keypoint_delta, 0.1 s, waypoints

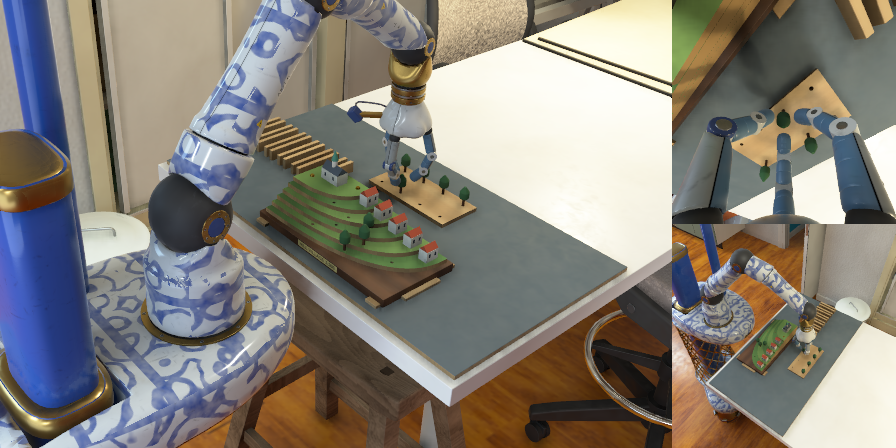R 150 806 1382, 1 100 0, 53 -1 85, 28, tips 0 -21 147, 19 11 147, -19 11 147. Base. Camera 864, 2 55 83, 100 -4 0

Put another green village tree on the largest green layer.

R499509500508501509496500492t500506500i495497500m505497500 B500499500
